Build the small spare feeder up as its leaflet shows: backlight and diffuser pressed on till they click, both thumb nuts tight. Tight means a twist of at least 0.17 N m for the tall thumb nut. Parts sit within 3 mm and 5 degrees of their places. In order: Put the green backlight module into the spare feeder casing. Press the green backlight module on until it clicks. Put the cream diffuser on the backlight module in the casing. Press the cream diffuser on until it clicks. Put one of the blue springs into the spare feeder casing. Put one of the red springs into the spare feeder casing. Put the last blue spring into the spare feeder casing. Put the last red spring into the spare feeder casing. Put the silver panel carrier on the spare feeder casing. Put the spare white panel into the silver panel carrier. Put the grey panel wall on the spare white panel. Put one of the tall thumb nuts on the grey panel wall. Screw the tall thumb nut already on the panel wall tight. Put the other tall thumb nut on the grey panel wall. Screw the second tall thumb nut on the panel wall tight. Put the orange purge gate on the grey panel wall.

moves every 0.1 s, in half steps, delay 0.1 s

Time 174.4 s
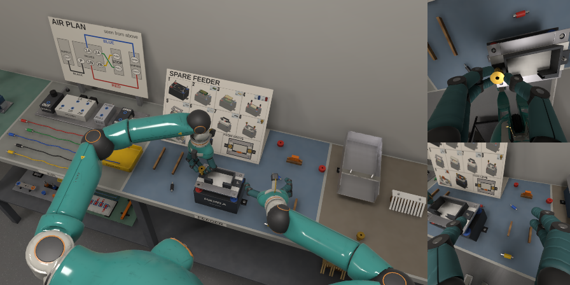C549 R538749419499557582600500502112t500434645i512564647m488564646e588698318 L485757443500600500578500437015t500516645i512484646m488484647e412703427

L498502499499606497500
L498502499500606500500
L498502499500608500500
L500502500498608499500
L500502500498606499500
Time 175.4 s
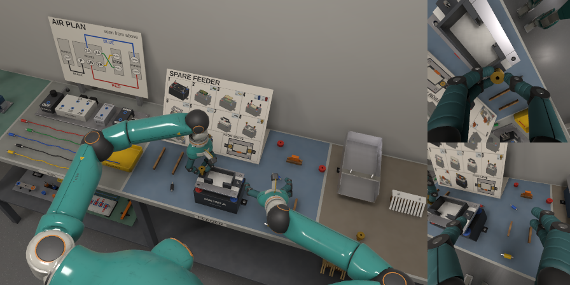C549 R538749419499557582600500502112t500434645i512564647m488564646e588698318 L484757443500600500413500450015t500516645i512484646m488485647e411705427

L500502500500530500500
hold
hold
L500502500499496502500t500487495i500510497m500510497
L500500500499490502500t500495498i500503499m500504499
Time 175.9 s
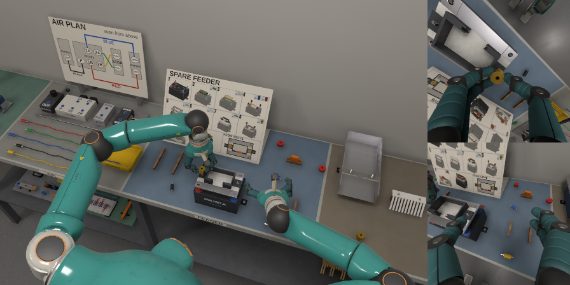C549 R538749419499557582600500502112t500434645i512564647m488564646e588698318 L484757443500600500405500468015t500516645i512484646m488484647e411706427

L501500498500472500500t500501500i500499500m500499500
L501502498500452500500t500502500i500498500m500498500
L501502498500426500500t500503500i500497500m500497500
L501500498500406500500t500504500i500495500m500496500
L500500500502396501500t500505499i500494500m500496499
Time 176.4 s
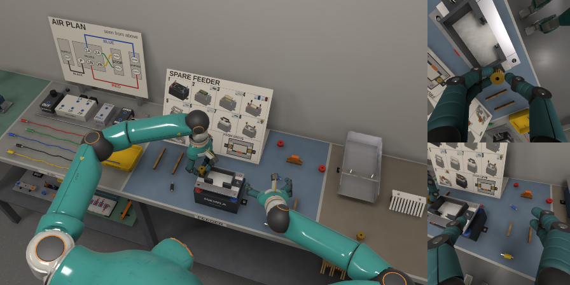C549 R538749419499557582600500502112t500434645i512564647m488564646e588698318 L484757443500600500435500424022t500520646i512481646m488480647e411705427

L502500501501396503500t500503500i500494501
L502500501499394502500i500495501m500499500
L503500499500394500500i500499500e501490498
L502500501502394501500i500501500
L502498501502394501500i500502500
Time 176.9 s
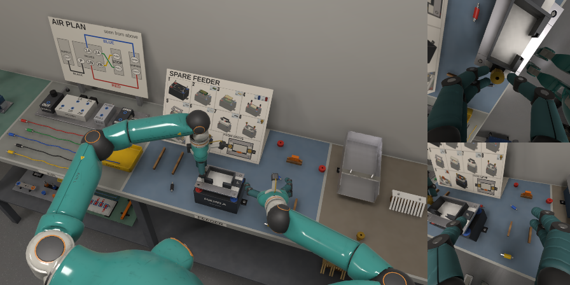C549 R538749419499557582600500502112t500434645i512564647m488564646e588698318 L484757443500600500518500402029t500523645i512476647m488478647e412704427

L504502501500396500500
L504500501500394500500
L502500501502394501500
L499500502502394501500
L499500502500396500500
